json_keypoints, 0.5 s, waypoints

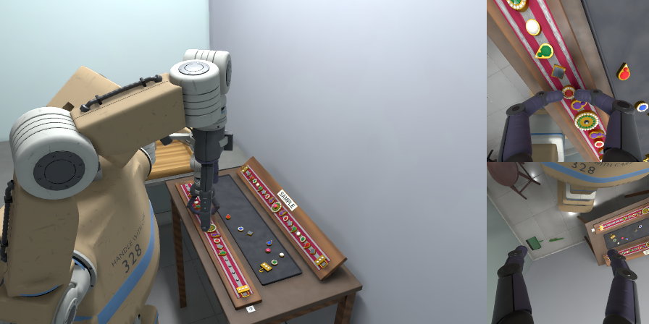R 279 -98 540, 0 0 -100, 0 100 0, 126, tips 0 -74 146, 0 74 147. L 169 522 31, 0 0 -100, 100 1 0, 15, tips 0 18 131, 0 -14 131. Base. Camera 357 -689 947, -3 87 -49, 100 4 2
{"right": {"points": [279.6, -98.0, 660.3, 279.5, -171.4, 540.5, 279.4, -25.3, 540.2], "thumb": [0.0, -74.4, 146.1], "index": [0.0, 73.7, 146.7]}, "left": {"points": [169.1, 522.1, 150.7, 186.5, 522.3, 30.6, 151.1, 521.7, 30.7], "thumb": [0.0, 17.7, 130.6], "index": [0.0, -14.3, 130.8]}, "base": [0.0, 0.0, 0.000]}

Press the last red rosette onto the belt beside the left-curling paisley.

{"right": {"points": [279.4, -98.7, 660.3, 279.2, -172.0, 540.5, 279.2, -25.9, 540.1]}, "left": {"points": [168.3, 522.3, 135.3, 178.5, 522.4, 15.3, 157.8, 522.1, 15.3], "thumb": [0.0, 8.1, 125.0], "index": [0.0, -0.9, 123.3]}, "base": [0.2, -0.2, 0.000]}
